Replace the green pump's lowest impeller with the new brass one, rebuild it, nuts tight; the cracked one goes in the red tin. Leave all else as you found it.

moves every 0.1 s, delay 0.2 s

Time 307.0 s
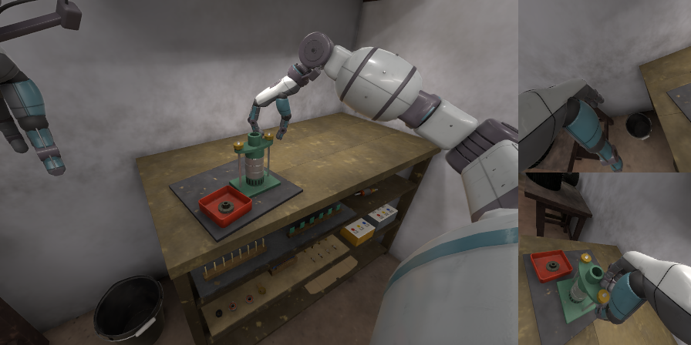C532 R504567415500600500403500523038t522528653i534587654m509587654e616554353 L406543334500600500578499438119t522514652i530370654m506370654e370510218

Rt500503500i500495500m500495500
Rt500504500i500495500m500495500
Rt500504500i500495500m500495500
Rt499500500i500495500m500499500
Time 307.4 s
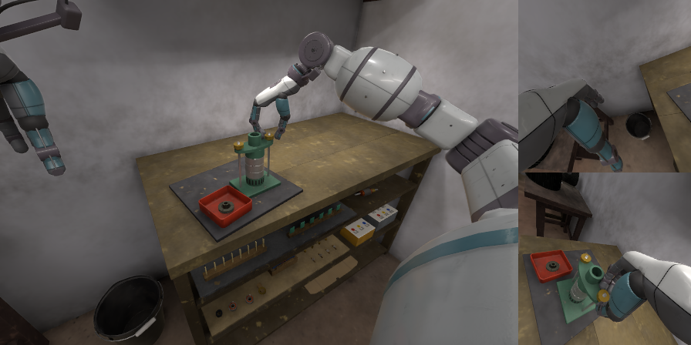C532 R504567415500600500403500523026t522534653i533581655m509579654e616554353 L406543334500600500578499438119t522514652i530370654m506370654e370511218

Rt500507498i500496499m500497498
Rt501518495i499492497m499492496
Rt503529490i498487495m499487494
Rt503529490
Ri498485495m499486494
Rt502524492i499487496m500488495
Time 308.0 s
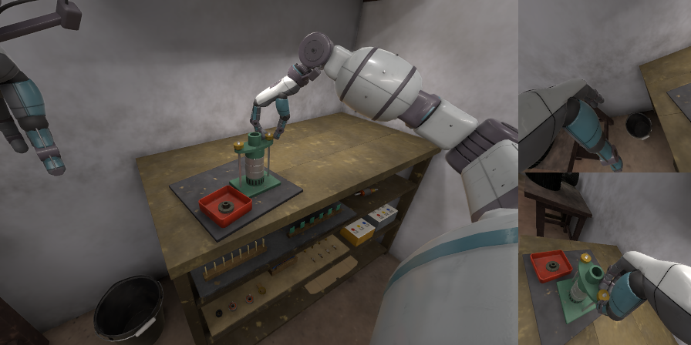C532 R504567415500600500403500523020t522537653i533578654m509577654e616554353 L406543334500600500578499438119t522514652i530370654m506370654e370510218

Rt502519495i499490497m500490497
Rt502522493i498489496m500490496
Rt502526491i498487496m499488495
R500499499500505500500t503528490i498486495m499486494e503498498
R500500500500513500500t503525491i498487496m499488495e503504497
R500500500500519500500t502521493i498489497m499490496
R500499500500520500500t503522493
R500500500500520500500t504525492i498488496m500488495
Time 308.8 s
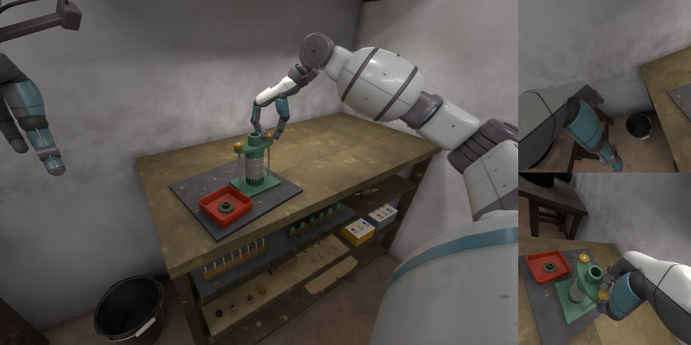C532 R504567415500600500405500531019t521537653i534578654m509577654e616555352 L406543334500600500578499438119t522514652i530370654m506370654e370511218

R499500500500520500500t506528490i498486495m500487494
R499499501500520500500
R500499501501520499500t507528490m499487494
R500499500501521499500m499487495
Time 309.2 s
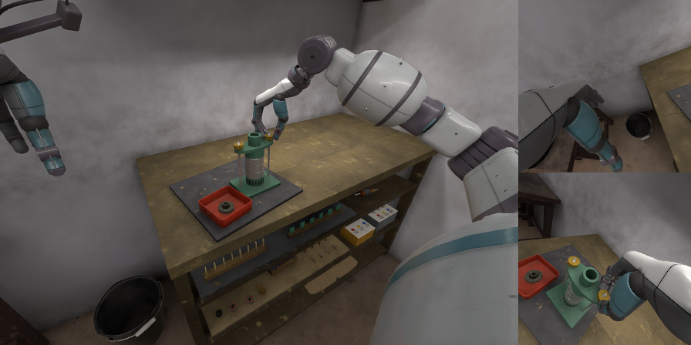C532 R504567415500600499418500557019t519538652i534577654m509576654e617558351 L406543334500600500578499438119t522514652i530370654m506370654e370511218

R499499501500521500500
R499500501500520500500t509528490
R500500501500520499500
R500499501500517499500
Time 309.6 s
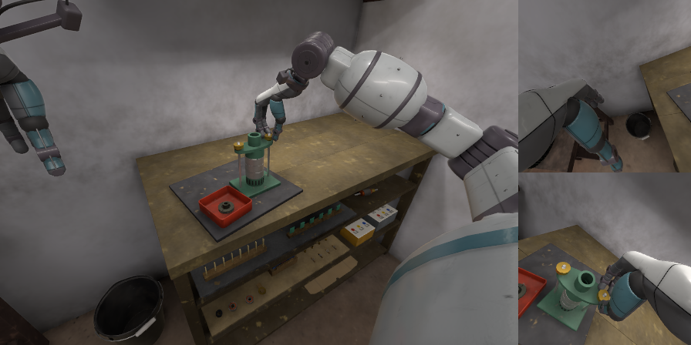C532 R504567415499600499441500581018t518538652i535577654m508575654e617556351 L406543334500600500578499438119t522514652i530370654m506370654e370511218

R500500501500512499500
R500500501501508500500
R500499501500507500500t511529490i496486495
R500500502500507500500
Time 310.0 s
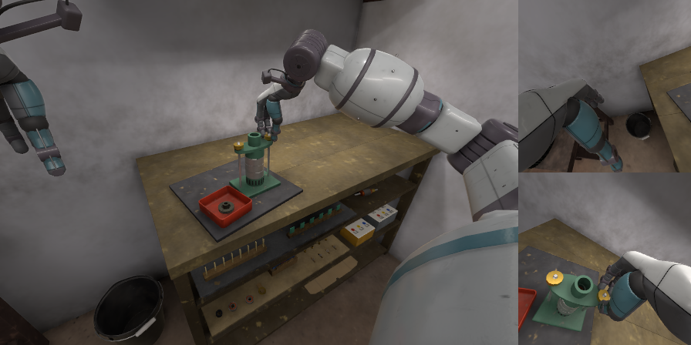C532 R504567415500600500459500591018t518538652i535577654m508575654e616554352 L406543334500600500578499438119t522514652i530370654m506370654e370511218

R500500502500507499500
R500500500500499500500
hold
hold
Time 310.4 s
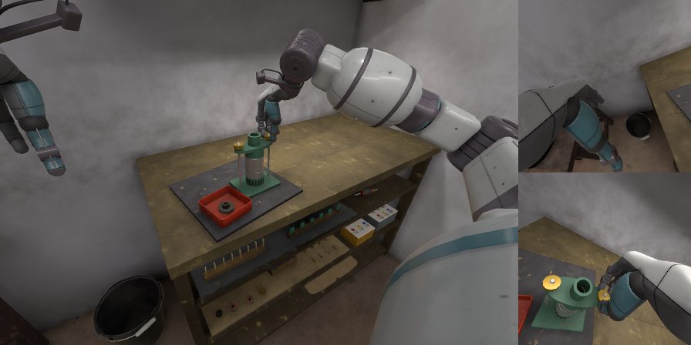C532 R504567415500600500466500594018t519537652i535577654m508575654e616552353 L406543334500600500578499438119t522514652i530370654m506370654e370511218

hold
Rt511529490m500489495
Rt509522493i497489496m500491496
Rt503508498i499496499m500497499
Rt499500500i500501500m500501500
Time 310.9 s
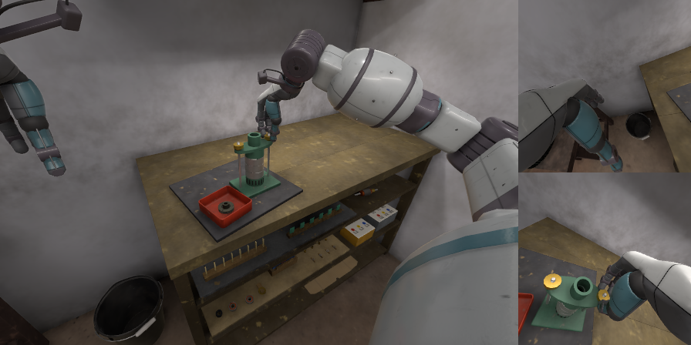C532 R504567415499600500463500593018t520537653i535577654m508575654e616553352 L406543334500600500578499438119t522514652i530370654m506370654e370511218

Rt500499500
R500500500500501500500i500501500m500501500
Rt501500500m500501500
Rt501498500i500503500m500503500
Rt502494500i499507500m500509500
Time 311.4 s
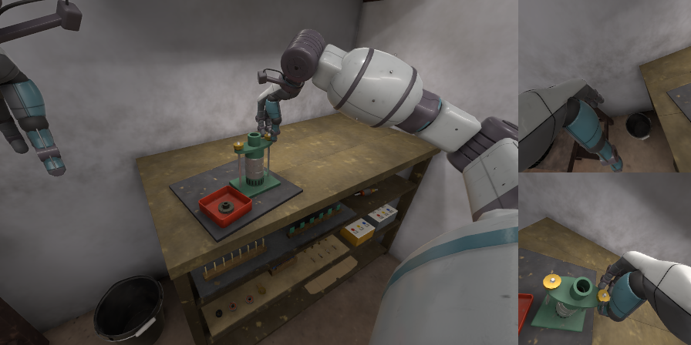C532 R504567415499600500463500593023t519535653i535580654m508577654e616553352 L406543334500600500578499438119t522514652i530370654m506370654e370511218

Rt502491500i499510500m501513500
Rt502495500i499506500m501508500
Ri500502500
R500499500i500499500
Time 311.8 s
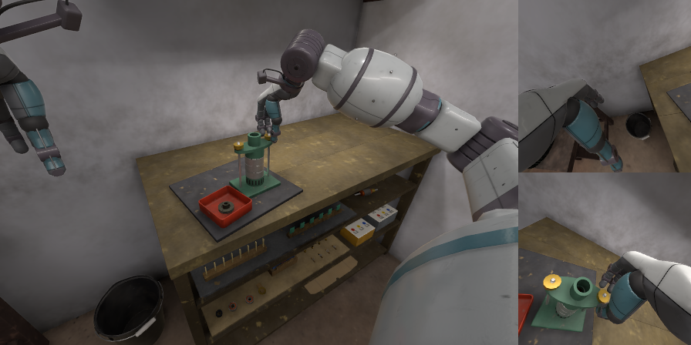C532 R504567415499600500464500593038t520528653i534587654m508587654e616553353 L406543334500600500578499438119t522514652i530370654m506370654e370511218

R500490500
R500478499
R500468494500498500500
R500464488500494500500
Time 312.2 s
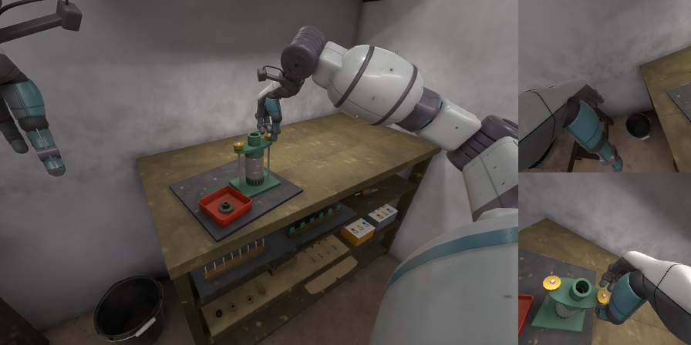C532 R504564415499600500464500593040t521528653i534587654m509588654e616552353 L406543334500600500578499438119t522514652i530370654m506370654e370511218

R500467481500489499500
R501473477500485499500
R501480478499485500500
R501486484499489500500
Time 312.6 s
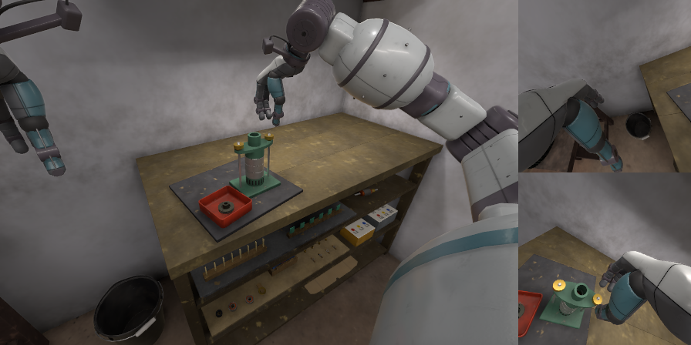C532 R504550409500600500453500588039t521528653i534587654m509588654e614549354 L406543334500600500578499438119t522514652i530370654m506370654e370511218

R501493492
R500498497499498500500
hold
R500500501500500500500
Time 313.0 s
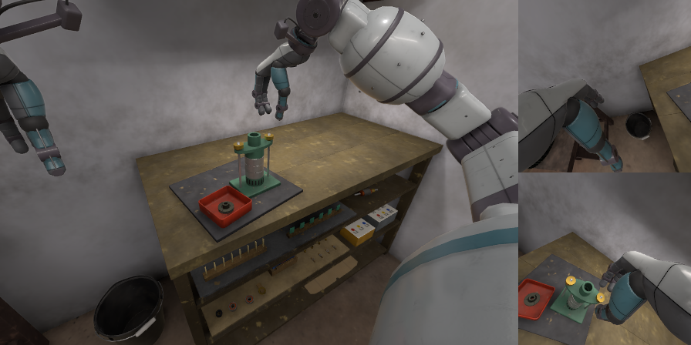C532 R505545403500600500442500582039t521528653i534587654m509588654e615549354 L406543334500600500578499438119t522514652i530370654m506370654e370511218

hold
hold
hold
hold
